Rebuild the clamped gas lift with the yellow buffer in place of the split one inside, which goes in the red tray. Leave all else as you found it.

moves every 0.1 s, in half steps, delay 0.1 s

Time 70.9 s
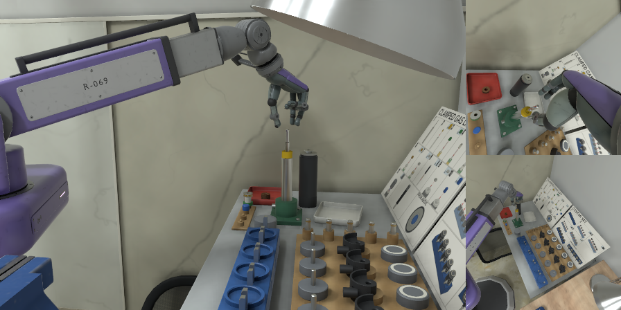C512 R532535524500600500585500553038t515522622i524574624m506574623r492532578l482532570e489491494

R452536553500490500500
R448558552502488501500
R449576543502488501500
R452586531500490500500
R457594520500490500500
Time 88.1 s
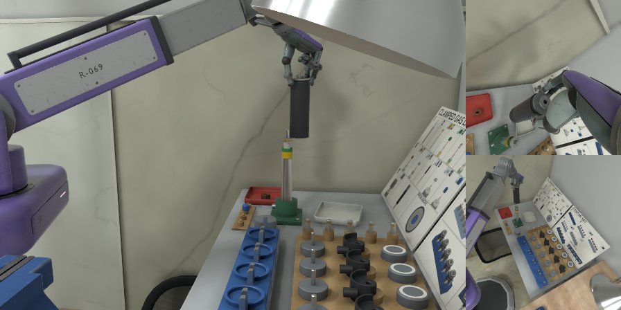C512 R542509536500600500585500552043t515517622i524575623m506576623r492529564l483531557e500469506

R463462443
R469484452
R478500464
R487506480
R494506491
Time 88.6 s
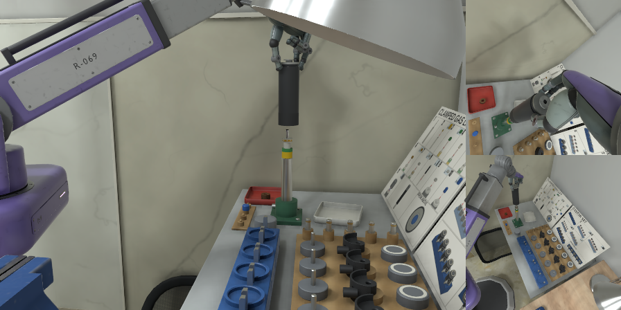C512 R533502524500600500585500552043t515517622i524575623m506576623r492529564l483531557e492463495

hold
hold
hold
R502502497
R502512497
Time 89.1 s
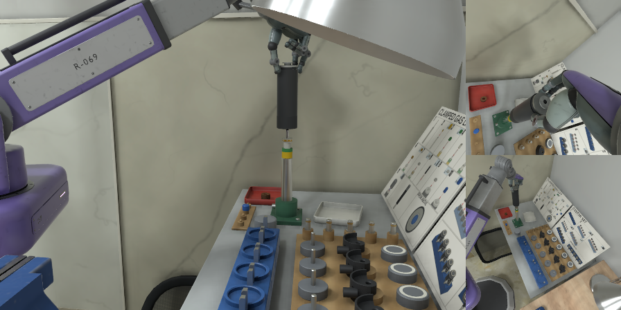C512 R533503523500600500585500552043t515517622i524575623m506576623r492529564l483531557e491464494

R502528497
R499542497
R498560496
R497566498
R497562498
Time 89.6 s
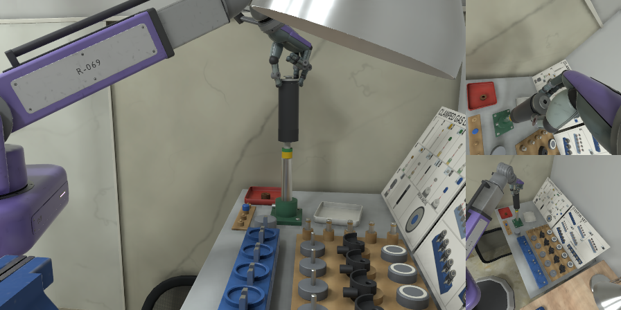C512 R534513523500600500585500552043t515517622i524575623m506576623r492529564l483531557e491472494

R499556497
R499560497
R498570496
R497572498
R497564498
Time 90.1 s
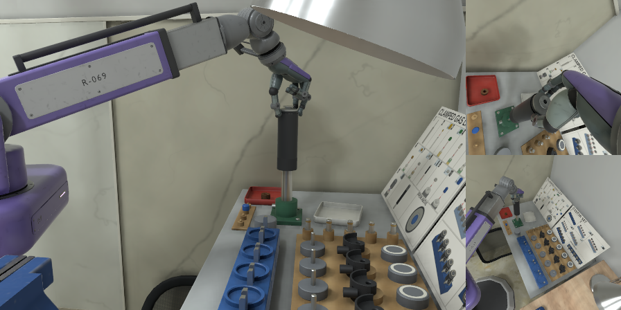C512 R534531523499600500585500552043t515517622i524575623m506576623r492529564l483531557e491488493

R498544499
R499526497
R498518496
R498516496
R499514497
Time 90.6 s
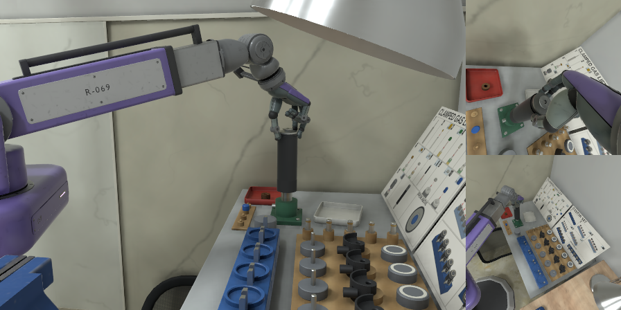C512 R533544523500600500585500552043t515517622i524575623m506575623r492529564l483531557e490498493

R499508497
R499502497
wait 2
R499500497t501510498i499495499m500495499r500500499l501500500
Rt500501500i499500500m500501500r500500499l500500499
Rt500499500i500501500r499500500l500500501
R498498499r499500500l500500501
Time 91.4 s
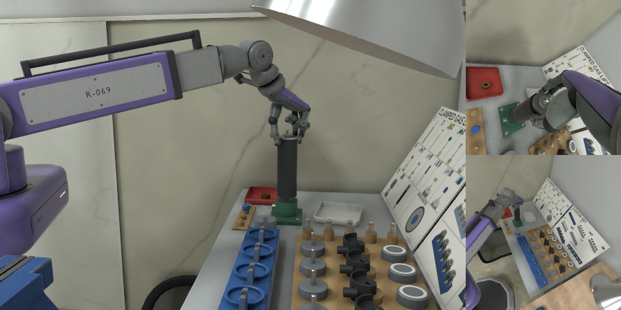C512 R533546523500600500585500552046t515516622i524576623m506577623r492529564l483531556e490500493

Rt500499500i500501500m500501500r500500501
Rt500499500r501500500
Rt500495500i500505500m500505500
R499498497t500493500i500508500m500508500r499501506l500499505
Rt500495500r499501507l500499507
Rt500498500r499501504l500501507
Rr500501503l500501505
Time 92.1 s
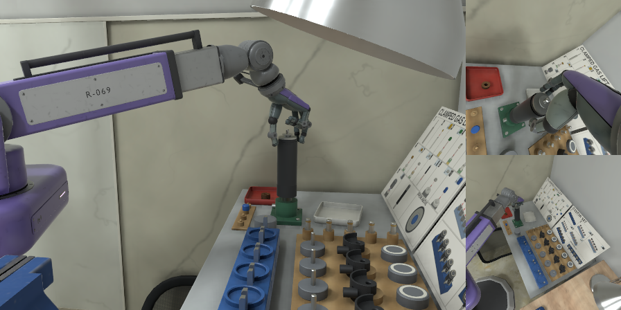C512 R533546523500600500585500552061t515509622i524585623m506585623r492530571l482530562e490500493

Rr500501503
Rr500501503
Rr499501503l500501502
Rr499501503l500501502
Rr500500502l500501502
Rr500500502l500501502
R499492497l500501503
R499482497
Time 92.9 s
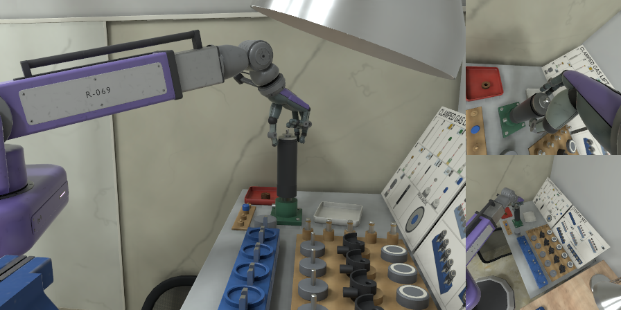C512 R533546523500600500585500552062t515509622i524585623m506585623r491531578l482532568e490500493

R498466499l500500502
R497450498
R496448500t500504500i500498500m500496500
R494458501t500508500i500494500m500493500
R482472510500496500500t500511500i500491500m500490500
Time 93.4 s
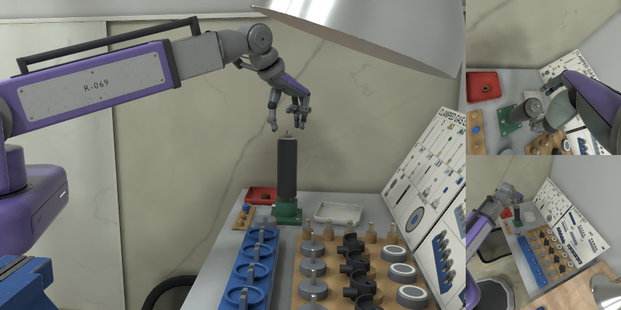C512 R533536523500600500585500552058t515511622i524584623m506583623r491531579l482532570e490493493

R461486520500488500500t500510500i500490500m500489500
R440504528500482500500i500491500m500494500
R425524533500476500500t500504500i500496500m500496500
R421546531500470500500t500494499i499497499m500498499
R427566525500466500500t500503498i499495499m500495498r500499497l501500499
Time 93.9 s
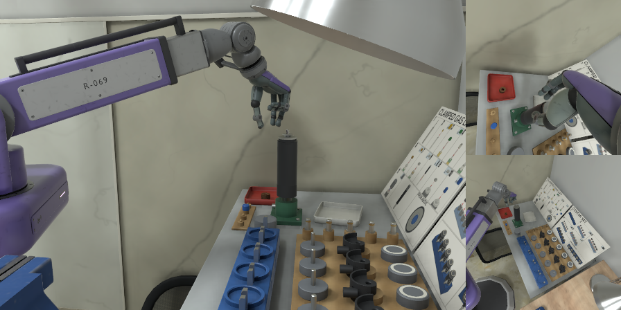C512 R520538530500600500577500564035t515522622i524572623m506572623r491531579l482532570e482492496

R438580515502466501500t500502500i500499500m501500500r500500499l500500501
R450592508502466501500t500500501
R465598499502468501500t500501501m500502501
R478604491502472501500t500504499i500499500m500499500l501501500
R488602485502474501500t500502500i500501500m499500500l501501500
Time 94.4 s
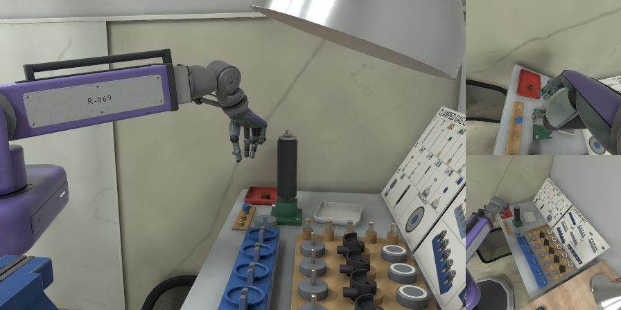C512 R506561533501600500554500584034t515522622i524570623m506571623r491532578l481532571e473510494

R498598480499478502500i500501500
R507584481499484502500m500501500
R511566483500488500500
R507542488
R504522493
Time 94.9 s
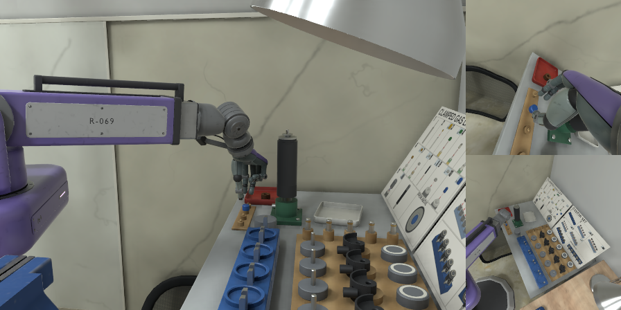C512 R507583529500600500540500592033t515524622i524571623m506571623r491532578l482532570e477529490

R499510497500500500500
hold
hold
hold
R501508498
R501518498
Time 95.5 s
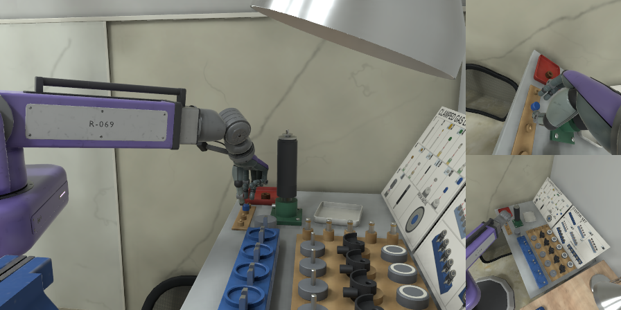C512 R507585529500600500540500592033t515524622i524571623m506571623r491532578l482532570e478532489

R501520498
R499516497
R499508497
hold
hold
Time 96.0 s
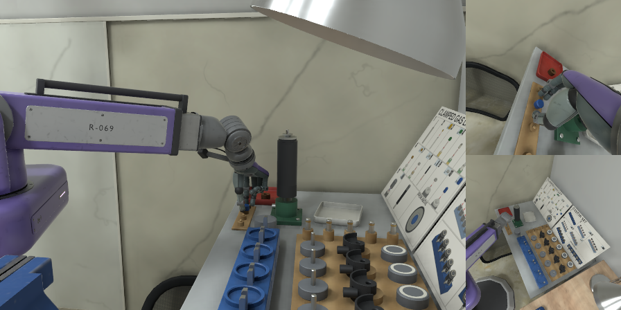C512 R508590528500600500540500592033t515524622i524571623m506571623r491532578l482532570e478536489

Rt500503500i500498500m500498500
Rt500506500i500495500m500495500
Rm500495500
Rt500505500i500495500m500495500
Rt500505500i500495500m500495500
Rt500505500i500495500m500495500
Rt500505500i500495499m500495500
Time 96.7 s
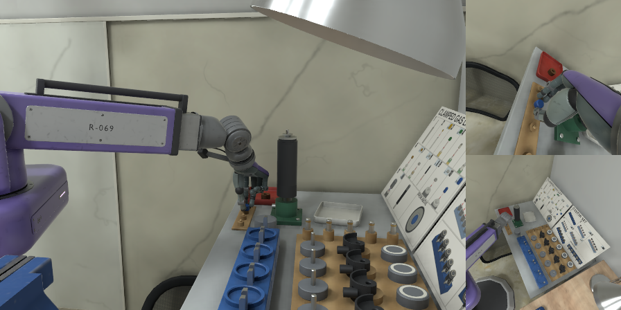C512 R508590528500600500540500592019t515531622i524564623m506564623r491532578l482532570e478536489

Rt500502500i500495499m500495500
Rt500503498i499499499m500499499
Rt501510496i499497499m500497498r500499497l501499499
Rt502517493i499494499m500494497r500499496l501499496
Rt501517494i499492499m499492497r500499496l502499496
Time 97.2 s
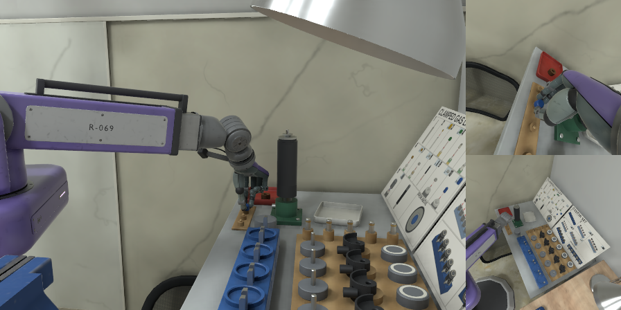C512 R508590528500600500540500592013t515533622i524561622m506561623r491532578l482532570e478536489

Rt501515495i498491498r500499496l502499496
Rt501513495m499491496r500499496l502500496
Rt502514494r500499496l501499496
Rt502515494i499493498m500493497r500499496l501499496
Rr500499496l500500496
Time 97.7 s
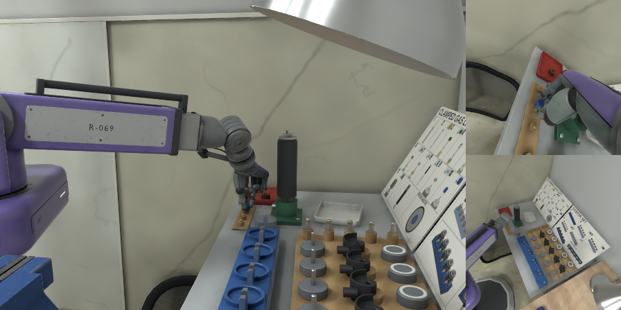C512 R508590528500600500540500592011t515535622i523560622m505560622r491530572l484531563e478536489

R498496499r500499496
R498488499r500499496
R497476501r500500496l500501498
R493454503500504500500
R489432507500510500500r500500496
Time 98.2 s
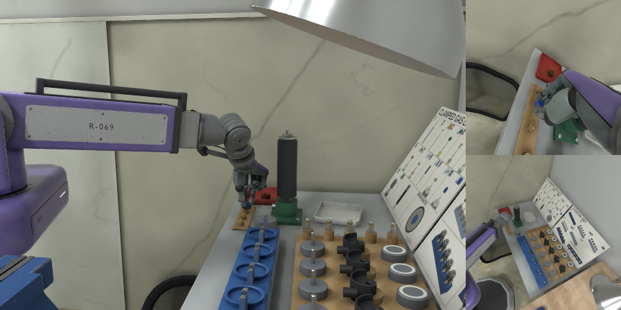C512 R507587529500600500540500592011t515535621i524560622m505560622r492528567l483531558e478534489

R486408510500518500500
R490394512500522500500
R501390510500526500500
R511388505500530500500
R527390498500532500500
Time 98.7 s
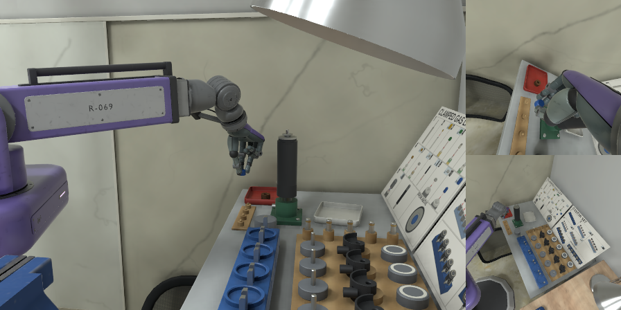C512 R505564531500600499554500584011t515535621i524560622m505560622r492528564l483531556e472515492

R540392492500532500500
R558402483501534498500
R570414476501534498500
R579438469500530500500
R581460466500526500500
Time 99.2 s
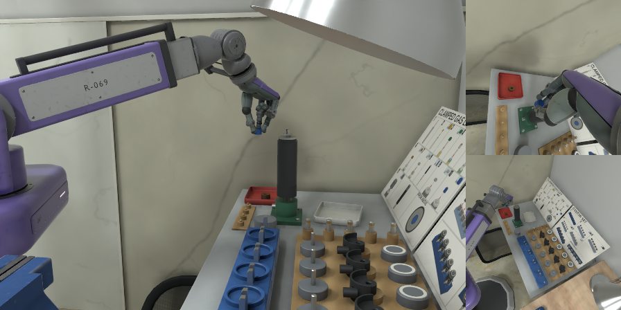C512 R517538529500600500576500564011t515535621i524560622m505560622r492528564l483531556e478494495

R570482468500518500500
R550500477500512500500
R527508487
R510508492499502497500
R500504496
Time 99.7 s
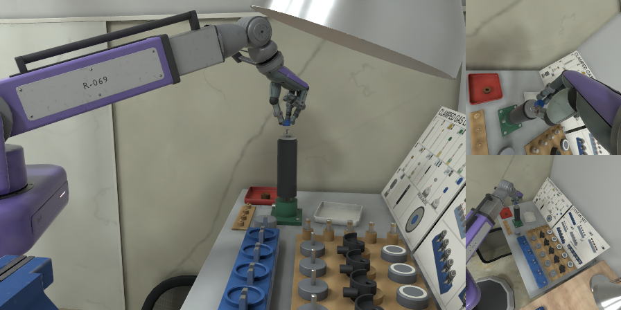C512 R533534523499600500585501552011t515535621i524560622m505560622r492528564l483531556e490490493

hold
hold
R498504496t502518493i498491498m500492497
R498512496t503527487i497486495m500487494r500501499l501500501
R498520496t503528486i497485495
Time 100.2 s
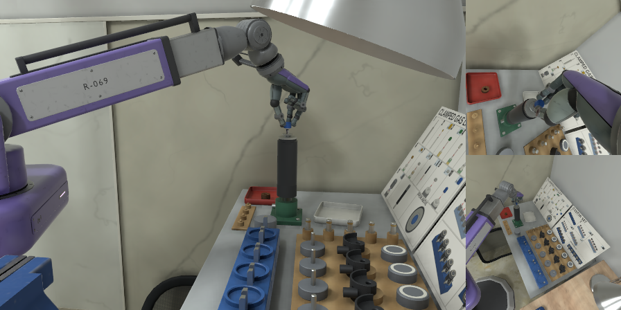C512 R533536523500600500585500552010t515535621i524560622m505560622r492528564l483531556e490491493

R499524497t504529486i497483494m500485493r500500498
R499522497
R499520497
R498518499
R498516499
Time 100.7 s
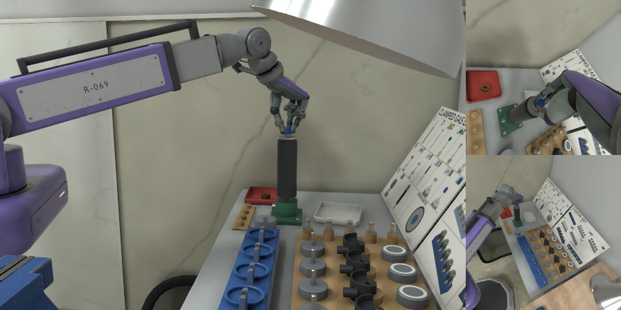C512 R533540522501600500585499552009t515536621i524560622m506559622r492529564l483531556e489495493

Rt504529485i497484495
hold
hold
hold
hold
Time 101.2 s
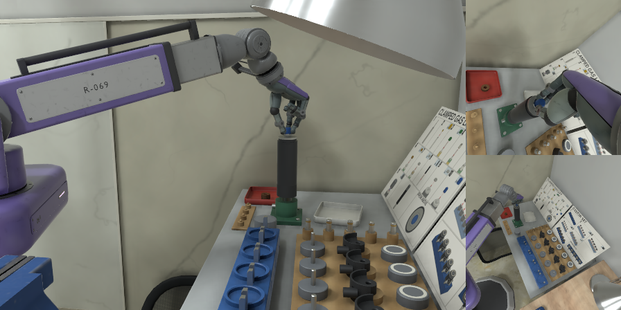C512 R533540522501600500585499552009t515536621i524560622m506559622r492529564l483531556e489495493

hold
R498508499t504527487i497486495m499487494
R498502499t504526488i497487496
R498500499t504525489m499488495
R498496499t503524489
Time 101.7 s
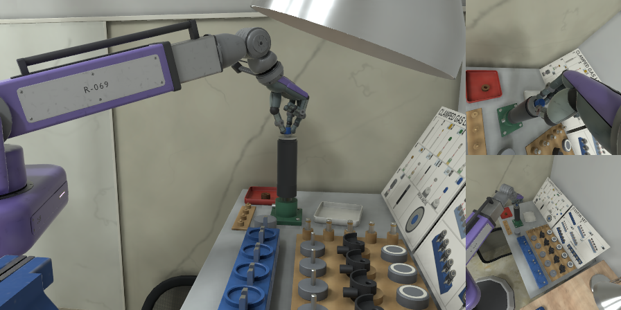C512 R533540522500600500585500552009t515536621i525560622m505559622r492529564l483531556e489495493

R498494499t503523490
R501494498
R501494498i497487496m501488494
R499494497
hold
hold
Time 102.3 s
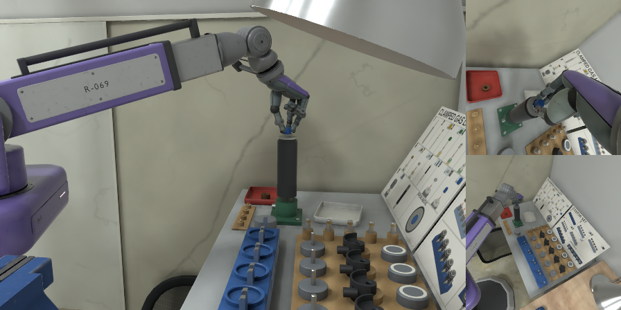C512 R533539522500600500585500552010t515535622i524560622m506560623r492529564l483531556e489494493

R498494499
R498492499
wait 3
Rt501512496i499494499m500494498r500500499
Rt500501500i500501500m500500499r500500501l500501500
Rt500499500m500501500r500500499l500500499
Rr500500499l500499500
Rt500500499i500501500m500500499r500500499l500499500
Rt500500499m500501499l500500501
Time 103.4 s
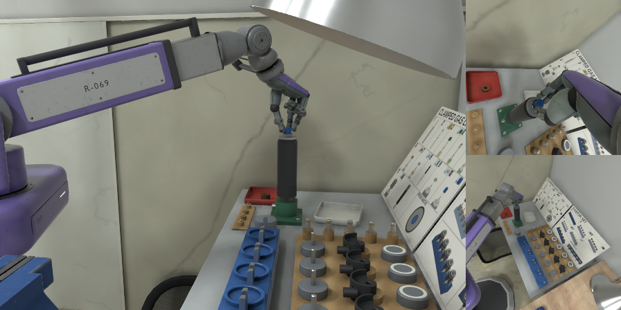C512 R533538523500600500585500552015t515533622i524562623m506562623r492529564l483531556e489494493

Rt500496500i500505500m500504500r500500501
Rt500492500i500509500m500509500r500500505l500500502
Rt500492500i500509500r499501509l500500506
Ri499504499r499501509l500500508
Rr499502508l500500510
Ri500500499r500502505l500501509
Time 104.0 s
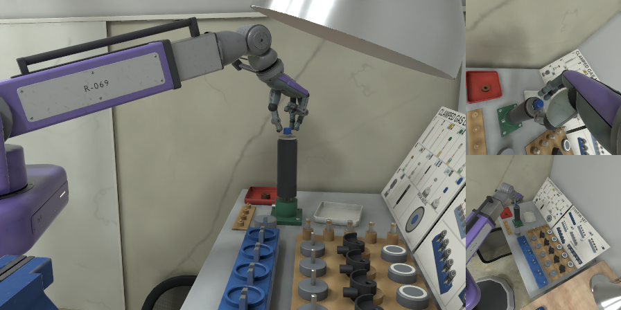C512 R533538523500600500585500552032t514525622i524571623m506571623r491529574l483531563e489494493

Rl500501502
Rr500501501l500501502
Rl500501502
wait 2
R499488497t501495500i500505500m500504500
R499478497t501492500i500508500m500508500l500500501
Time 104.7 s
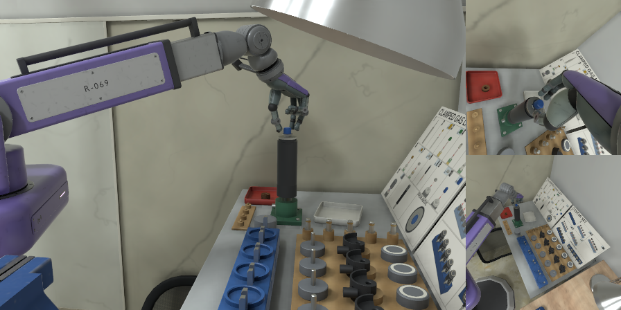C512 R533538523500600500585500552033t514524622i524571623m506572623r491532578l482532570e489494493

R502472494500504500500t500489500i500510500m500510500
R505474489500510500500t500489500i500511500m500511500
R509484478500520500500
R513498465500528500500
R510514459500532500500
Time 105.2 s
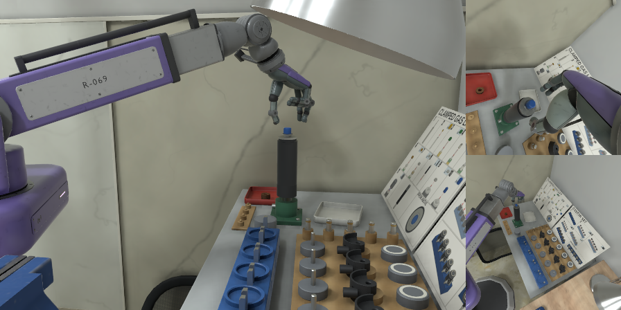C512 R534533520500600500590500543061t515510622i524586623m506586623r491532578l482532570e490489493

R503528457500534500500
R496542457500536500500
R492550457498536499500
R486558458498534499500
R481564462500534500500
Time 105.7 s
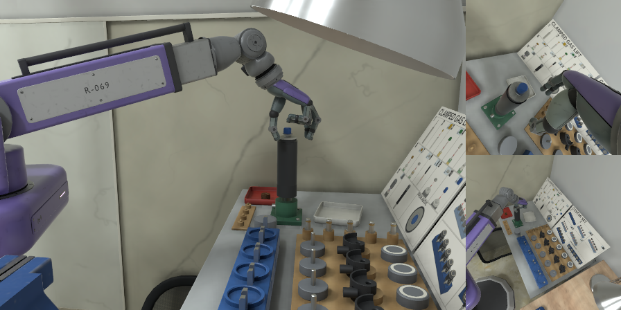C512 R535543509500600500599500513062t515509622i524586623m506586623r491532578l482532570e486497490

R476568466500536500500
R473572468498536499500
R471572472498534499500
R468570475499534502500
R466568479499534502500
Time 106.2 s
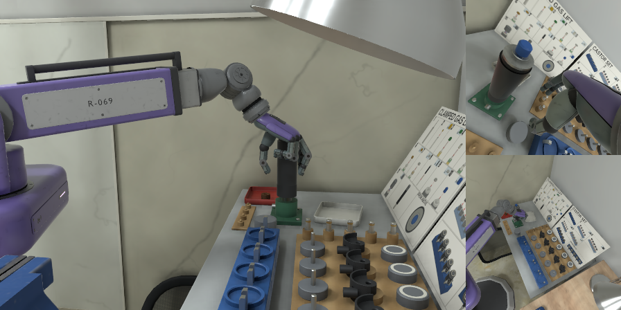C512 R528562501500600500598500482062t515509622i524586623m506586623r491532578l482532570e479512489

R466566483500536500500
R467562489500536500500
R469556492499534502500
R474546496499528502500
R479538499500522500500
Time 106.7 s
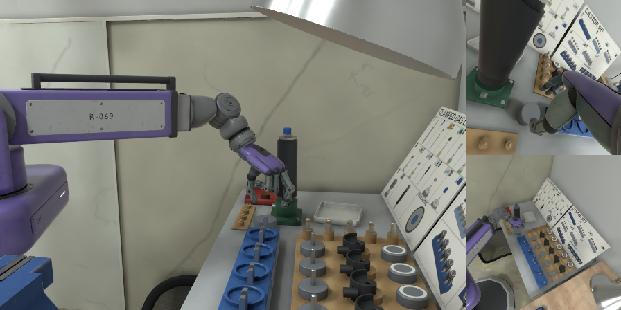C512 R520579498500600500588500452062t515509622i524586623m506586623r491532578l482532570e473526493

R489526498500514500500
R497514498
hold
hold
hold
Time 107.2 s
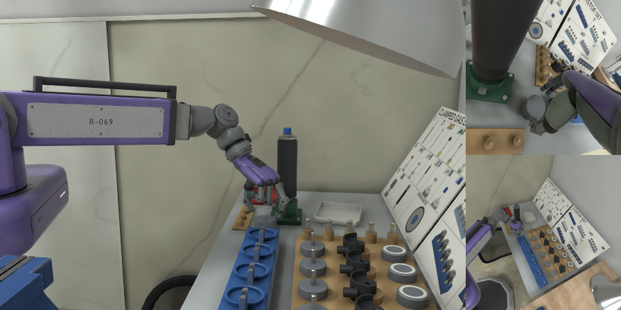C512 R518584498500600500583500445062t515509622i524586623m506586623r491532578l482532570e472531496

R498508499
R500518500
R500526500
R499530497
R499524497
R499514497
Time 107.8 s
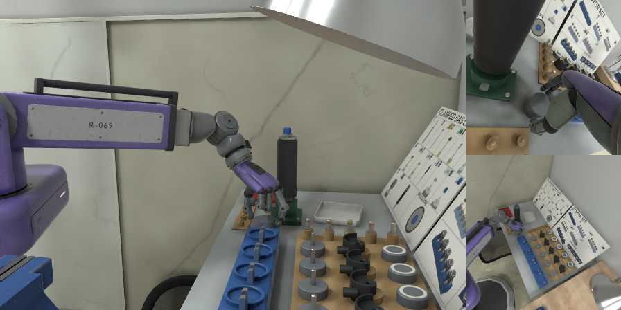C512 R518589498500600500584500445062t515509622i524586623m506586623r491532578l482532570e472535496

R498506499
hold
hold
hold
Rt500502500i500495500m500497500
Rt500504500i500493500m500495500
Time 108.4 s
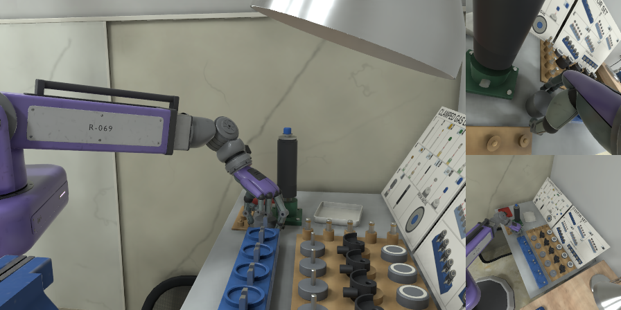C512 R518591498500600500584500445062t515509622i524586623m506586623r491532578l482532570e472537496

Rm500495500
Rt500503500i500494500m500495500
Rt500502500i500494500m500495500
Rt500502500m500495500
Rt500503500i499500500m500495500
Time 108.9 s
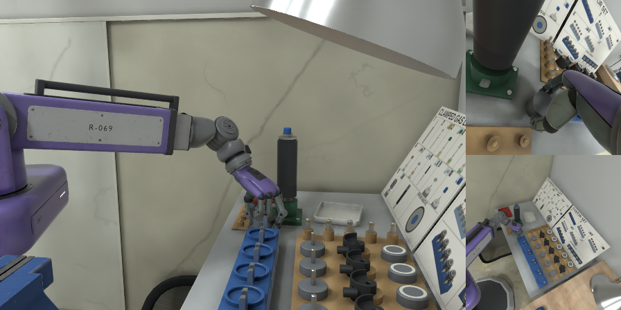C512 R518591498500600500584500445049t515514622i524576623m506578623r491532578l482532570e472537496

Rt500499500m500495500
Rt500504500i500498500m500499500
Rt500511499i500494500m500496499r500499496l501500498
Rt501519497i499491499m500493498l501499496
Rm500492498r500499496
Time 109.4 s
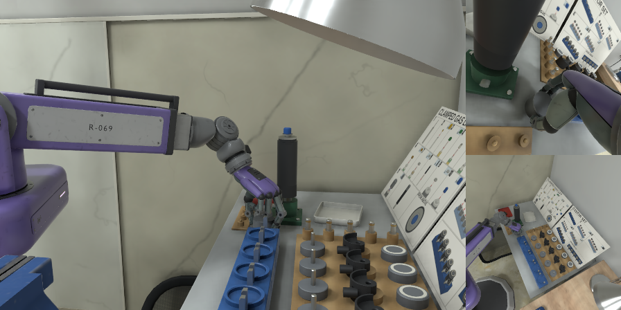C512 R518591498500600500584500445046t515515622i524575623m506576623r491531577l482532568e472537496

Rt501518497i499490499m500490498r500499496l501499496
Rr500499496l501500496
Rt501518496r500499496l501500496
Rr500499496l501500496
Rr500499496l501500496
R499494497r500499496
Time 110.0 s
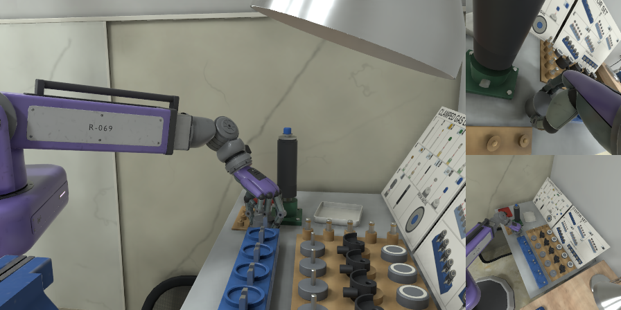C512 R518591498500600500584500445045t515515622i524575623m506576623r492530571l483531561e472537496

R499486497r500499496l500500497
R504472498500496500500r500500496
R508454498500488500500
R513434499500478500500r500500497
R517422496500472500500
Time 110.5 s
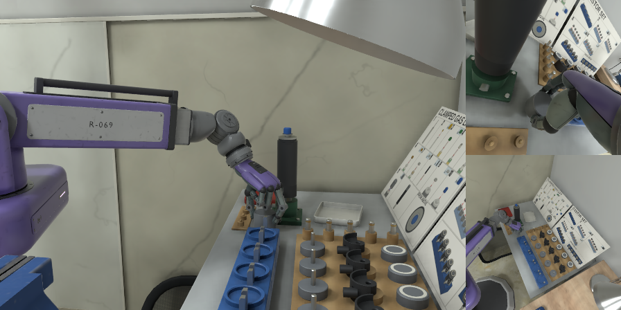C512 R519586498500600500586500448045t515515622i524575623m506576623r492529566l483531557e472532495

R521414497500468500500
R522408500500466500500
R521406501501466498500
R520406506501466498500
R521406508501466498500
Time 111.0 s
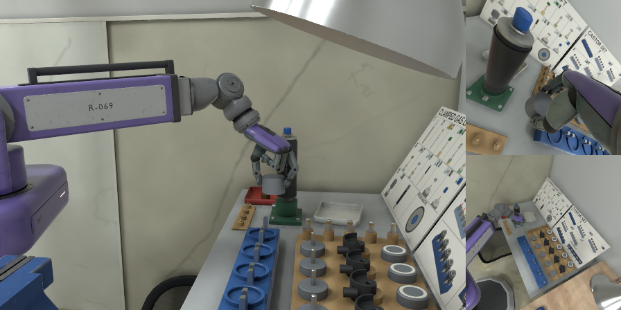C512 R524563498500600500597500474045t515515622i524575623m506576623r492528565l483531556e475515489

R520408513500466500500
R518414516500466500500
R517420522502466501500
R516428527503466499500
R514436535501466498500
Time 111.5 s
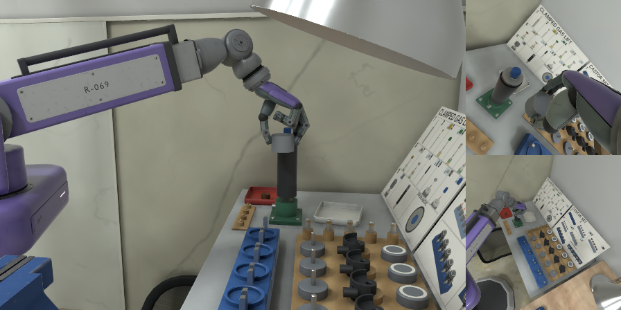C512 R529541503500600499600500505045t515515622i524575623m506576623r492528565l483531556e480496486

R513448539500466500500
R510462544502466501500
R509476549503466499500
R507490552503466499500
R506500546500470500500
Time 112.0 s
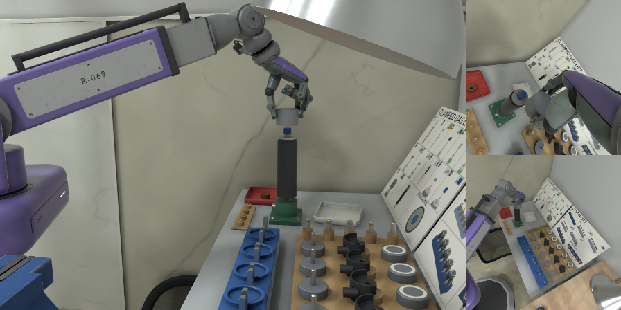C512 R532529514500600500593500536045t515515622i524575623m506576623r492528565l483531556e486486490

R505510536500476500500
R502514523502484501500
R501510510
R499506502
hold
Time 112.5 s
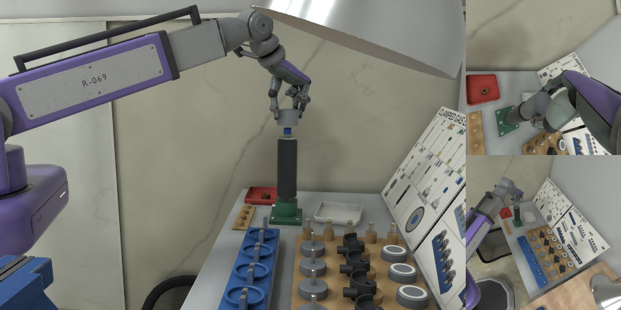C512 R534531523500600500585501552045t515515622i524575623m506576623r492528565l483531556e491487494

R498500496501500498500
hold
R499498497
R499500497t502524494i499487498m500488496r500501498
R498506499t502526494m500487496
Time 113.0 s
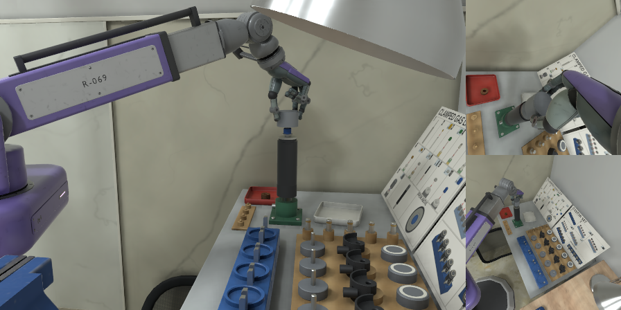C512 R533531523500600500585500552045t515515622i524575623m506576623r492528565l483531556e490488493

R498514499i498486498
R498522499
R499528497
R499530497
R499528497
